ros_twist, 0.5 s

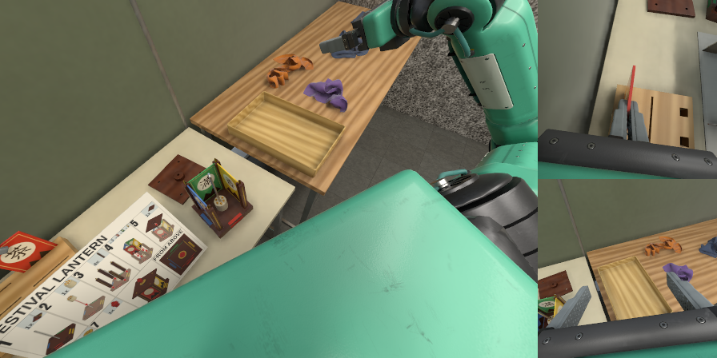R 470 -398 594, 85 0 -53, 14 -97 22, 110. L 621 579 161, 29 -56 -78, -89 -46 0, 3. Base. Camera 116 -32 801, 48 -25 -84, -46 -89 0

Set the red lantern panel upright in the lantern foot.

right_twist: {linear: {x: 0.000, y: 0.000, z: 0.000}, angular: {x: 0.00, y: 0.00, z: 0.00}}
right_gripper: {position: 0.110}
left_twist: {linear: {x: -0.002, y: -0.023, z: 0.112}, angular: {x: -0.01, y: -0.01, z: -0.07}}
left_gripper: {position: 0.000}
cmd_vel: {linear: {x: 0.000, y: 0.000}, angular: {z: 0.000}}
